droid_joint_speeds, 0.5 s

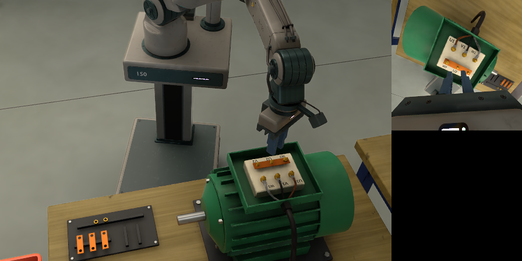R joints -49 49 -41 55 29 81 146, 622 335 329, 5 1 -100, 77 -63 4, 19. Torso joints 552. Camera 1323 197 1128, -67 -4 -74, -9 100 3

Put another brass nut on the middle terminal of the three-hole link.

[-0.06, -0.55, -0.04, 1.08, 0.05, -1.13, -0.68, 0.83, 0.000]
